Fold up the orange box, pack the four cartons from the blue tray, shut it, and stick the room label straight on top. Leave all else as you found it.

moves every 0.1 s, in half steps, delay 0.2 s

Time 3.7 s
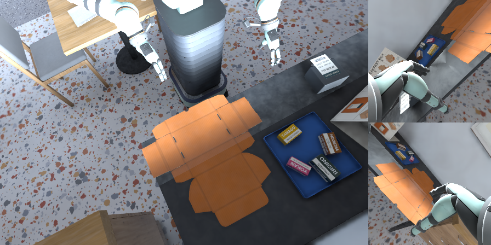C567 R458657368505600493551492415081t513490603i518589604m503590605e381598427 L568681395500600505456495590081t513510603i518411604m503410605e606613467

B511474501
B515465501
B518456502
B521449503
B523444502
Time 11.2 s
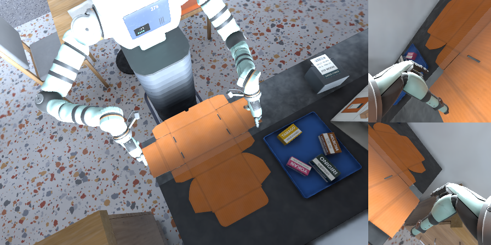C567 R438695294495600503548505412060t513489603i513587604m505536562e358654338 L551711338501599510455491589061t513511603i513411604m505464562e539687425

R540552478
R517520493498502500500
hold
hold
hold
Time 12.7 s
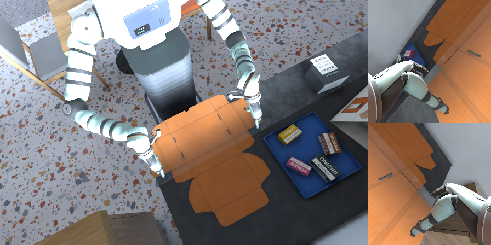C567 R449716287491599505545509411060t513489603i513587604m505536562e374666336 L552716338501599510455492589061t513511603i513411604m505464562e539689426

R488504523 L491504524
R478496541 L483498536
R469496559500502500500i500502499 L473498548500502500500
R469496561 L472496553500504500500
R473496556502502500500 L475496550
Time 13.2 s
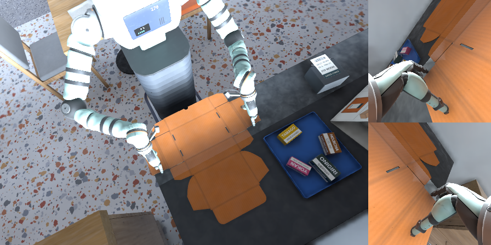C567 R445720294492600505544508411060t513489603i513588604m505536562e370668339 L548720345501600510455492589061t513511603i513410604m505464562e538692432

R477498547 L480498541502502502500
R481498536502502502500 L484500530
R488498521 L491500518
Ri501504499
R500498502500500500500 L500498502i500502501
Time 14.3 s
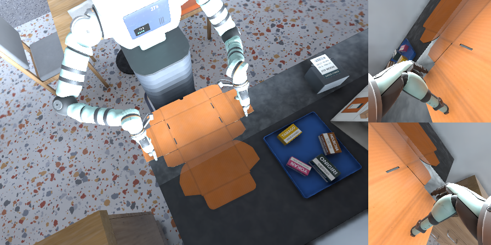C567 R439720307492600506543509410061t513489603i513590604m505536562e359669343 L543720356501599510457491590061t513511603i513411604m505464562e536697443

R497458515495484493500t500511496i500485491 L474454491498512500500
R493476528493476487500t500513490i500486487 L449476488498520500500i500499500
R493492534493470485500t500512487i501490489 L432494485496526503500
R491496535491470485500i500497494 L427498484496528503500
R491498535491470485500i500498498 L428500486496528503500
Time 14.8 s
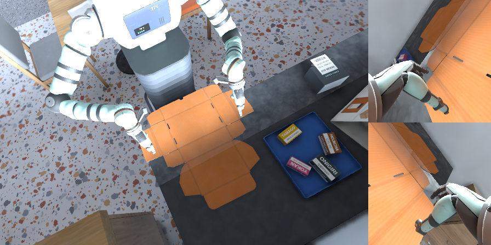C567 R438713311499600501556501417037t513504598i513571595m505536562e354665345 L534713353502600508468493594060t513511603i513412604m505464562e536696439

R493498536493468483500t500502499 L428500486496528503500
R493498536493468483500t500505500i501493499m500500498 L427500484496530503500
R491498535491470485500t500501499i500499500m501500500 L429500483496528503500
R493496534491470485500t500500499 L430500485496528503500
R493496534493470483500m500500501 L430500485496528503500
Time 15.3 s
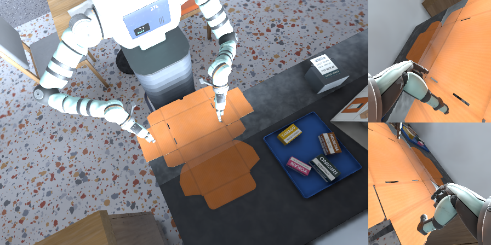C567 R436713320514599494577485437026t513512591i513565591m505536561e342662352 L514714348502600505495495600060t513511603i513412604m505464562e532697435

R491498535493470483500i500502500 L428500486496528503500
R493500534493470485500 L428500486496528503500
R493498536493468485500 L430500485496528503500
R493498536491468484500 L432500485496528503500
R494502534491470485500 L447508490496522503500
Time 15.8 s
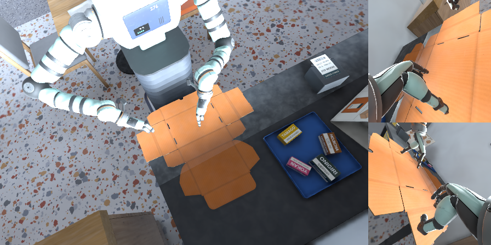C567 R435713328530595492588469464028t513511590i513568591m505536562e334655357 L494715343501600502522498598060t513511603i513412604m505464562e527697429

R494506534493472485500 L475518497496512503500
R497524535495476487500 L492526502
R504554538498482488500 L498530502
R506554529498490492500 L500522502500500500500
R503526516 L503512504
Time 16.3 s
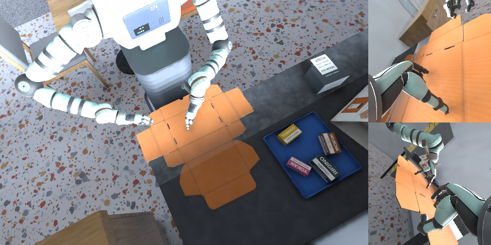C567 R434718338545589494589455489028t513511590i513568591m505536562e334648355 L485720341500600500535500594060t513511603i513412604m505464562e524697426

hold
Lt501498501
hold
hold
Li501499500
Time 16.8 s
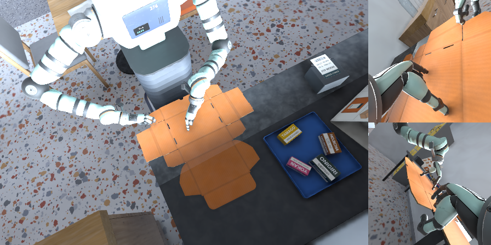C567 R434724340547588495588453492028t513511590i513568591m505536562e335654355 L484721341500600499535501594062t512512603i512411604m505464562e524697426

Lt501497501
R502498500
Li501499500
hold
R502496502
R507496503 Lt501496501
R527494513
R547486523
R549456519501500504500
R544426514502500510500 Lt501495502
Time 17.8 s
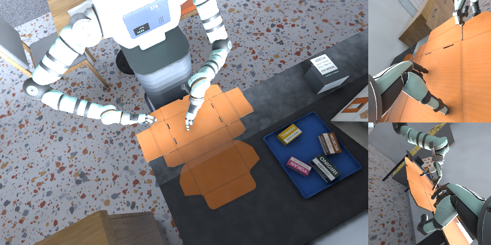C567 R437723342547588496588453492028t513511590i513568591m505536562e336656355 L485721341500600500535500594062t513512603i513411604m505464562e524697426

R556430524500500512500
R575454536500500512500
R582486543500500512500t500501500e569566476
R580516545501500514500e580574482
R568544535502500512500e577574497 Lt502496501
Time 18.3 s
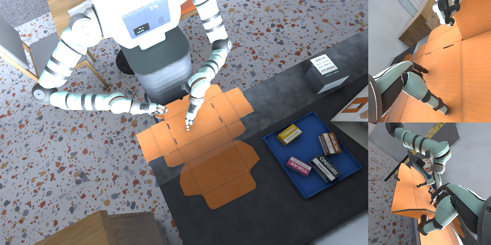C567 R452710348539592496591460491029t513511591i513568591m505536562e343663352 L485721341500600500535500594061t513511603i513411604m505464562e524697426

R551552522502500510500t503503499
R515496505500500502500 Lt503496501i501501500
R483432487499500494500
R467410470498500490500t501500500
R462420454500500488500t500499500 Li500501500
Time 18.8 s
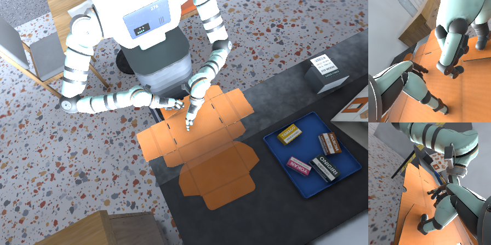C567 R467716355531595498595469492028t513512590i513568591m505537562e358676349 L485721341500600500535500594061t512511603i513410604m505464562e524697426

R470450431500500490500 L501512504
R478480411500502492500t499499500 Lt504495501
R482496400499504494500
R484502401499502494500 Li501500500
R488502419499502494500 Lt504494501
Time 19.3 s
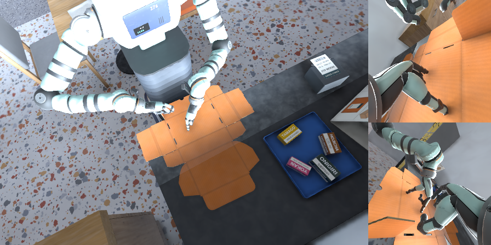C567 R459700340539592497592461491028t514511590i513568591m505537562e348655344 L485721341500600500535500594061t511511603i513411604m505464562e524697426

R493502434499504496500 Lt505494501
R492502440500502498500 Lt505496500
R493504432500502498500 L501510504496498503500
R496516419500500498500 L501506504489498504500t505495501
R502528410499498496500 L501502506481498508500t505496501
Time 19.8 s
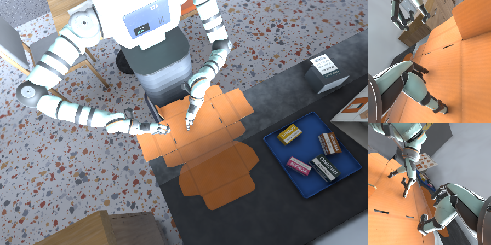C567 R456701318544590495589456490028t513511590i513568591m505537562e357631334 L485721341501600500535500594061t512510603i513411604m505464562e524697426

R508534405499496496500 L501498506477500509500
R514546416 L501498506481500508500t505495501
R517564444498498500500 L501500504489498504500
R523566473
R540538504 Li499497499
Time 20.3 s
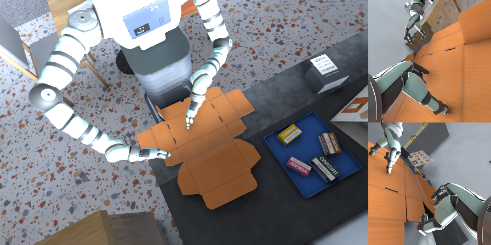C567 R456710293547588497588453492028t513511590i513568591m505537562e377629327 L485719341496599487535513593060t513511602i514414605m505464562e525699432

R545508520e526514499 L498504500500500500500
R530492518e516494499 L500508500508500498500i499496498
R512484510500502502500e508486498 L500512498516498497500
R507482505501502504500e502482500 L499516496517498495500
R520478510501500506500t501500500e510480498 L500516498513500495500t503497501
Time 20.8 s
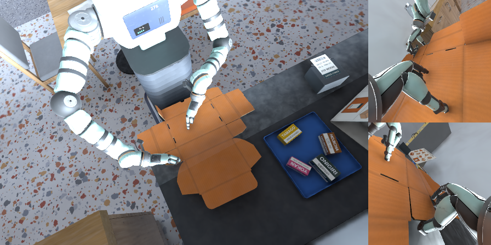C567 R465717292546588496588453493028t513511590i513568591m505537562e386637326 L485720341497599489535511593059t514510602i513411604m505464562e525699431

R552464526502500510500 L500514502508500498500i500497499
R581460539501500514500t501500500
R593482545501500516500
R590514543501500514500
R575548536502500512500 L500512502498498500500
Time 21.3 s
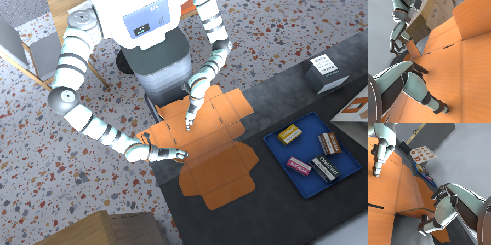C567 R475710297539592496591460492029t513511590i513568591m505537562e391630325 L485720341500600500535500594060t513510602i512411604m505464562e524697426

R554560524502500510500t505503499 Lt502497500i502498499
R525534511 Li502499499
R505508503
Lt501496501
Rt501500500 Lt501496501
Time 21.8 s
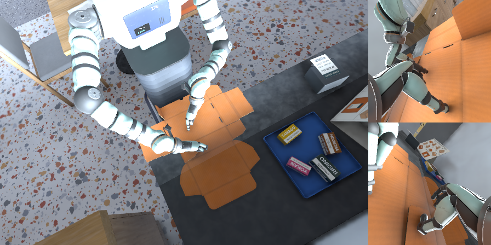C567 R492719305529596498595471492028t514512590i513568591m505537562e408635327 L485721341500600500535499594060t514510602i512411604m505464562e524697426

R496496499t500497501i499502501 Lt500495503i501502501
R476468491499500494500t502491506i499508507 Lt500490501i501508500
R453434479498502490500t500484512i500513513 Lt500483494i501513494
R439424480501506494500t498482512i500516512 Lt499483490i501511496
R439428490502508502500t498484507i501513506 L501508504t499481489i500515491
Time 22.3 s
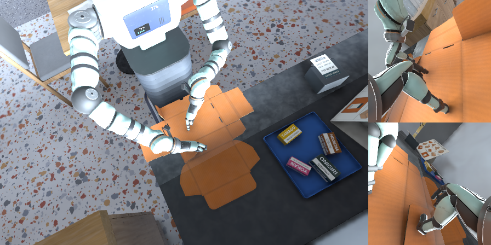C567 R490716304531595497595469492031t515509592i512570593m505537562e404633326 L485720341500600500534500594060t514511603i512412604m505464562e523697426

R458440516503512514500t499492502 L507476505t499490494i500511494
R482452551504516522500t499497500 L515436511496502503500t500492500i501513498m500500499
R505470585506514521500 L537432533485506507500t501486498i502516496m500500497
R521486604506512519500 L562454555477510509500t500502499i500499498m501500500
R530492608504512518500 L576468564474512511500t500502497i499497497m500500501e553506602
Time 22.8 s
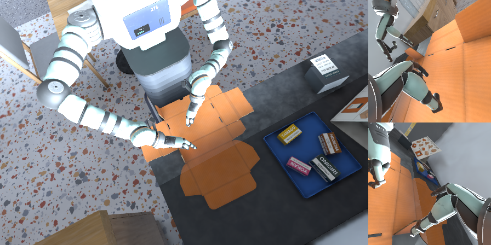C567 R478700305525597495595475482060t513490603i513587604m505537562e387620326 L486715342499600499535502594031t513490593i513430595m505464562e525696426

R533496606503512516500 L580474566472512512500t499505498i499494498
R530502600503512516500 L577486568476512511500
R526510591503512516500 L573498569480512510500t500500499
R516538562504508511500 L569512572482510510500e518484611
R509570533504504509500 L565524573484510509500e505484607
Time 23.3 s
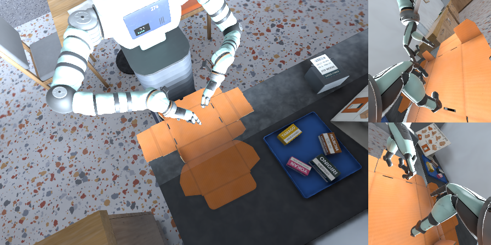C567 R485698333508600498595491469060t513490603i513587605m505537562e392628326 L505706357488596476543527586028t513489591i513432592m505464562e539696453

R503580514 L559534572487512509500e498482594
R499576504501500504500 L550540566489512506500
R496562501 L522558551489510506500
R496548501 L492572532491508506500
R498526500 L485550515
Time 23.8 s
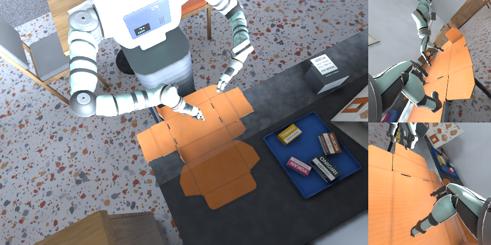C567 R487715342500600500594500465060t513489603i513587605m505537562e401641327 L522713376477590464549543576028t513489591i513432591m505464562e541692480

L493518505500502500500
hold
Ri501502499
hold
Rt501502501i501503499
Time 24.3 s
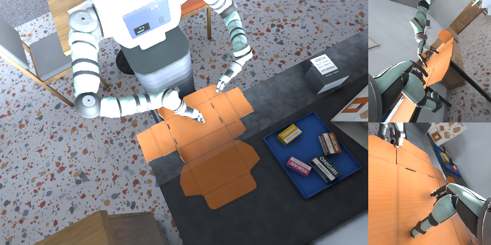C567 R488721342500600500594500466061t512488603i512587604m505537562e402645328 L520724380473588461551547572028t513489591i513432591m505464562e535695484

Ri501504499
L498498498
Rt501503501
Ri501503499 L500498498
Ri501503499
Rt501503501
Ri501503499 L487496495
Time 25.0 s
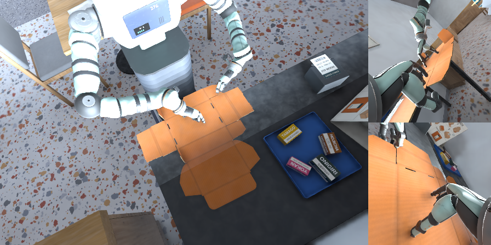C567 R487721342500600500594500466061t513489603i513589604m505537562e402645328 L520724380473588461551547572028t513489591i513432591m505464562e535695483

L462494483500498500500
L450478475502498498500
L458442476505500497500e513502473
L458426476507500495500e523498461
Ri501503499 L439438469509500494500e513506444
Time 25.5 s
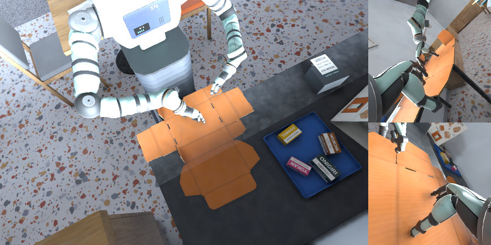C567 R487721342500600500594500466061t513489603i513589604m505537562e402645327 L512720376474589462551546573028t513489591i513432591m505464562e534696481

Rt502503501 L420466465511500494500e493518432
L411496465511500492500e470528431
Rt502504501 L420526467511500494500e454532442
L435556470511500496500t504497499
L464536481t504497499
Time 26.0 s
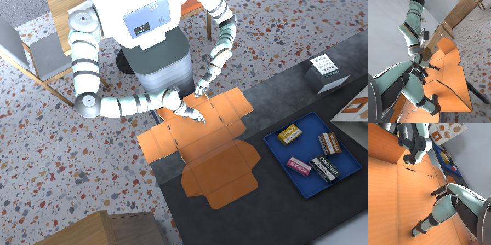C567 R488721342500600500594500466061t511490603i513590603m505537562e402645327 L494711368481594471554535577033t509492591i513432591m505461564e534699466

Rt504503501 L500466498498500500500
L530420506493500504500
L552412506491500506500e551472498
Rt504503500 L568432493491500508500t499501500
Ri500501500 L580464472493498505500
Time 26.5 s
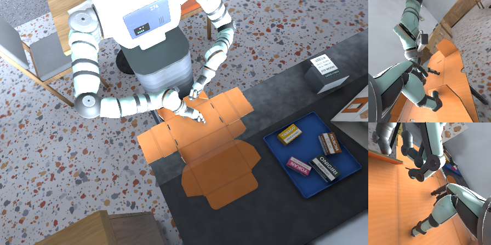C567 R487721342500600500594500466061t512490603i513590603m505537562e402645327 L492707365481594472554534577027t514488590i513432591m505463562e532701459

Rt505503500 L589488456495496505500
Rt505504500 L592498451495496503500e524482477
Rt506504501i500499500 L592502449495498503500e516486470
Rt507505501 L589504446495498503500
R498508500499500494500t506505502 L586510442494498501500
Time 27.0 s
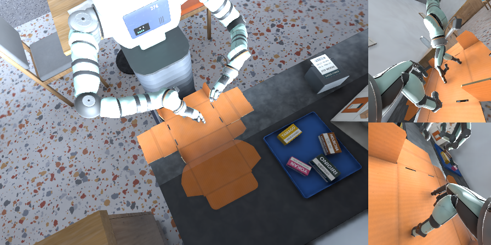C567 R487721342499600500594501466061t512490602i513591603m505537562e402645327 L515700355477591466551541576028t513489590i513432591m505463562e543694456

R496504501495500487500 L582520439494500501500
R495500503494502481500i500499501 L575528436
R495496503494500479500 L568534433496502501500
R494496501494500481500i500499500 L553546438496502501500
Rt505505501 L533566453
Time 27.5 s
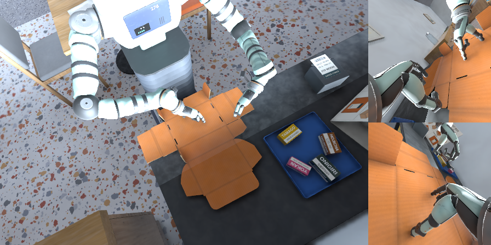C567 R487720342508600497594492466061t513489603i513590603m505537562e398648328 L537706338474589463550546574028t513489590i513432591m505463562e546689442

L504564467
Rt503504500 L470534473500500498500
R500502502500500500500 L457504480
R502508500502500508500 L471488489502498498500
R504512499505502513500t502503501 L487484495504498497500
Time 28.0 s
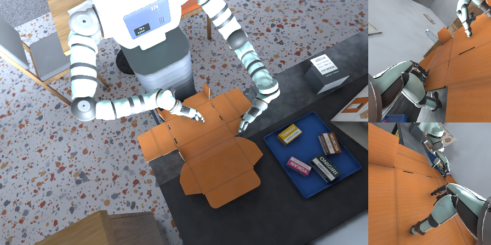C567 R487719342513599495593486467059t515491603i513589603m505537562e394651328 L539719327472588462550547572028t513489590i513432591m505463562e541687427

R504514501507502517500 L491482498504500497500
R502514500505500515500t502504501 L475476489505500497500
Rt502504501 L445462472509500494500
L419462461511500492500
Rt501504501 L407486455511500492500e470494453
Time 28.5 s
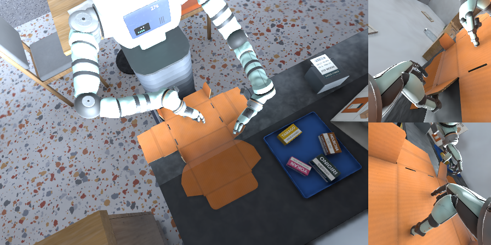C567 R487721342500600500594500466060t514490603i512589603m505537562e401645327 L533714324475590465551543575028t513489590i513432591m505463562e541687426

Ri501498501 L412518458511500492500e457498449
Ri502496502 L426552466511500494500e453502458
Ri502494502 L462546481t506496499m500502499e469506478
Rt500505501i502493502 L514480507496500503500t503498500m500501499e510502508
Ri502492502 L551440529491500506500t502499500
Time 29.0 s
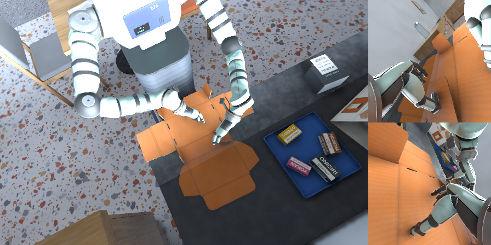C567 R487721342500600500594500466060t514490603i512589603m505537562e402645328 L512717314482595475554531578029t512489590i513432591m505463563e533685415

Ri502491503 L569440537491502506500
Rt498505501i501490503 L562454535496508501500t500501500
Ri501488503 L534468526507518493500t499501500
Ri502488503 L510476518515524485500t498501500
Rt498506501i502487503 L501480514519526482500
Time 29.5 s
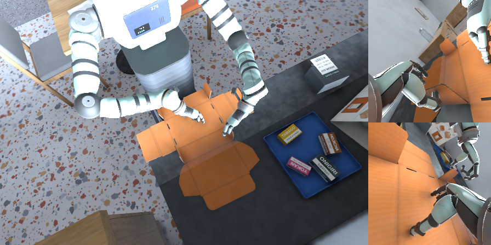C567 R487721342500600499594500466060t514489602i512588604m505537562e401645327 L525705321480594471557535574028t515488590i513432591m505464562e541683420

Ri502487503 L501480514519528482500
Ri502487503 L499480516519528482500
Rt497506501 L499478516517528482500
L501478516517526482500
L500482512515522485500
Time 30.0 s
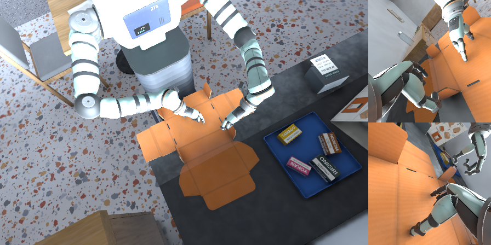C567 R487720342501600499594499466060t514489602i513587604m505537562e401645327 L526700326492599491579512560028t513489590i513432591m505464562e546672414

L499490506
Rt496506501
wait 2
R496512501 L498498500
Rt496506500
Lt501500501i501501501m500502500
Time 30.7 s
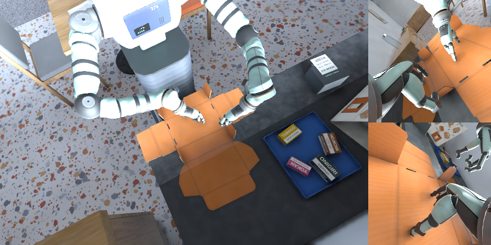C567 R487720342501600499594499466060t514489602i513586604m505537562e401645327 L526698328500600499586501551028t513489590i513432591m505464562e546666409

Rt495506500 Lt505490502i504506504m500502504
Ri503487503 Lm500497509
Lt503491501i504506503m499497509
Lt500495501i501506503m499496509
Li500507502m499495509
Lt499499501i500506502m500494509
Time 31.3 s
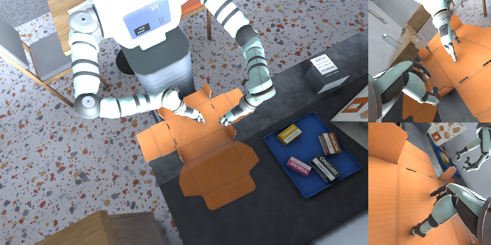C567 R487720342501600499594499466059t513490602i513586605m505537562e401645327 L526698328499600499586501551017t517480592i517438595m504463571e546666409

Lt498500502i500502502m500493509
Lt498501503i500500503m500492508
Li500498503m500491508
Lt499502503i500497502m500491507
Lt499502503i500496502m500490507
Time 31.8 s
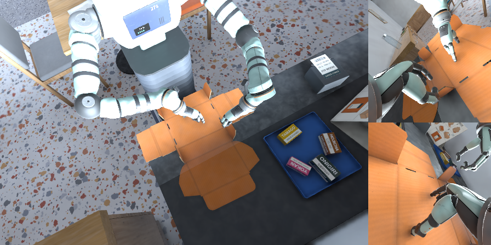C567 R487720342501600499594499466059t513490602i513586605m505537562e401645327 L526698328499600499586501551018t515478595i517443600m504454584e546666409

Lt499503503i500496502m500489506
Lt500503503i500497502m500488505
Lt499505504i500497502m500488504
Lt499506504i500496502m500490504
L498500502t499505504i500496502m500493503
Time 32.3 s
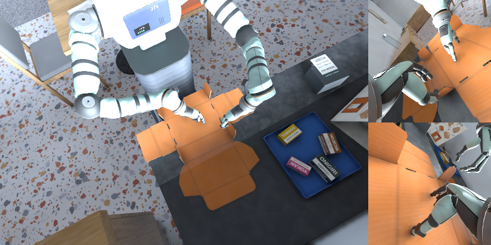C567 R487720342501600499594499466059t513490602i513586605m505537562e401645327 L526698328499600499586501551032t514482600i517438603m504438594e546666409

Lt499504502i500496501m500495503
Lt500502501m500496503
L500498500m500496503
Lm500496503
Lm500496503
L498514498m500496502
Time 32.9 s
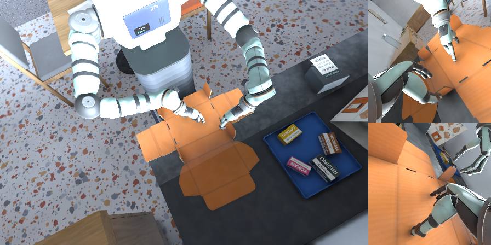C567 R487720342501600499594499466059t513490602i513586605m505537562e401645327 L526698328500600499586501551047t513489604i517432605m504426600e546666409

L498534498500502500500m500496502
L498544498m500495502
L499544496
L499528496m500495502
L498510500
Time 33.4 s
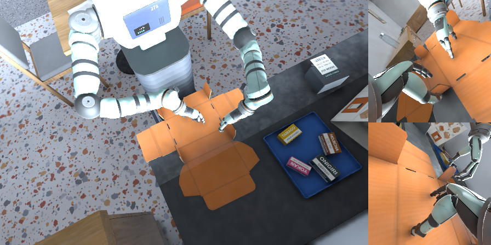C567 R487720342501600499594499466059t513490602i513586605m505537562e401645327 L526706328499600500587501550051t513489604i517432605m504419604e544669409

hold
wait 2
Lt500487500i500509501
Lt500482500i502509501
Lt500482500i502515497
Lt501482498i500515496
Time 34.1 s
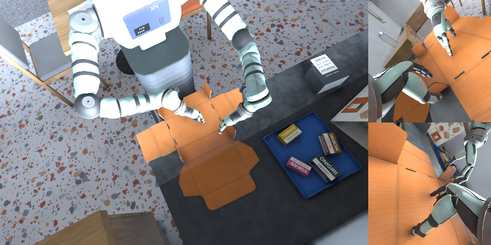C567 R487720342501600499594499466058t513490602i513586605m505537562e401645327 L526708328499600499587501550050t513487604i517433605m504415605e543670409

Lt501486497i499515495
Lt501490498i498514494
Ri502488503 Li499513493
Lt502491497i499513493
Lt503486494i499513492
